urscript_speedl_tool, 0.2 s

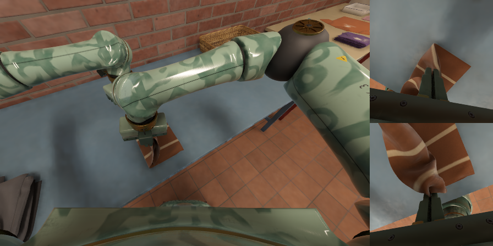R -119 369 173, -14 99 -1, 96 14 25, 3. L -201 368 305, -7 99 -13, 66 15 74, 3. Base. Head 0 56. Camera 498, 0 83 56, 100 0 0

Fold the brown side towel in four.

speedl(in_tool([-0.019, -0.079, -0.055, 0.11, -0.02, -0.52]), a=5) # right
rq_move(255) # right
speedl(in_tool([0.021, -0.083, -0.055, 0.11, 0.03, 0.55]), a=5) # left
rq_move(253) # left
set_base([0.000, 0.000, 0.00])
set_head([0.00, 0.00])
